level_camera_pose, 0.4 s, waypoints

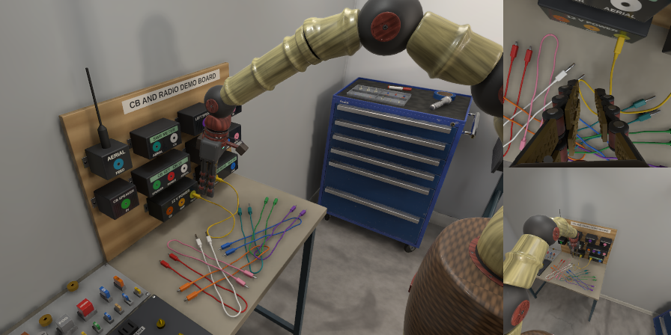R -125 560 811, -17 98 5, 27 -1 96, 19. Camera 743, 0 52 86, 100 -1 0
R469640453483598505527499596019

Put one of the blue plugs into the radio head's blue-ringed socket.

R476651437483598493466501594019
